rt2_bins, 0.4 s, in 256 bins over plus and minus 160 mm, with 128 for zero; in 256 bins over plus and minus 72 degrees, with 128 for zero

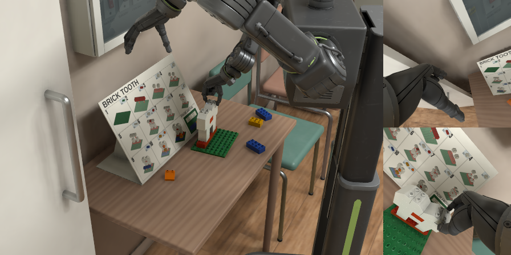R 326 -343 139, 0 0 -100, 95 -32 0, 16, tips 12 19 105, 12 59 105, 5 36 56, -8 35 50, -18 34 46. L 471 53 518, 0 0 -100, -100 0 0, 81, tips 13 10 103, 18 -89 104, 3 -90 105, -11 -90 102, -24 -88 86. Base. Camera 258 1225 1058, 7 -83 -55, -100 -9 0

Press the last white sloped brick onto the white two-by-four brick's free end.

0 128 128 119 128 128 128 254 132 156 111 133 101 111 128 129 126 128 129 127 128 128 127 128 128 128 128 128 128 0 128 128 128 128 128 128 128 128 128 128 128 128 128 128 128 128 128 128
